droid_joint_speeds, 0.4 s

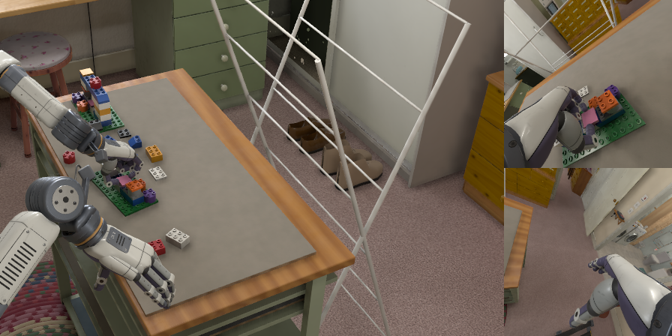R joints 95 31 -69 94 -117 94 -123, 616 -107 295, 0 0 -100, 100 0 0, 96, tips 15 -12 123, 21 106 124, 4 106 125, -13 107 122, -28 104 102. L joints 82 91 -102 122 38 -66 90, 448 479 41, 4 1 -100, -74 -67 -4, 15, tips 17 -25 107, 17 -67 108, 6 -43 69, -9 -40 61, -22 -40 55. Torso joints 694. Base. Camera 855 -947 1214, -5 79 -61, 100 9 4

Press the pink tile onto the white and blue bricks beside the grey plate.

[0.00, 0.00, 0.00, 0.00, 0.00, 0.00, 0.00, 0.00, 0.000, 0.000, 0.000, 0.000, 0.000, 0.000, 0.000, 0.000, 0.000, 0.000, 0.000, 0.000, 0.000, 0.000, 0.000, -0.02, -0.01, -0.01, -0.01, -0.05, 0.02, 0.05, 0.87, 0.000, 0.000, 0.000, 0.000, 0.000, 0.000, 0.000, 0.000, 0.000, 0.000, 0.000, 0.000, 0.000, 0.000, 0.000, 0.000, 0.000, 0.000, 0.000]
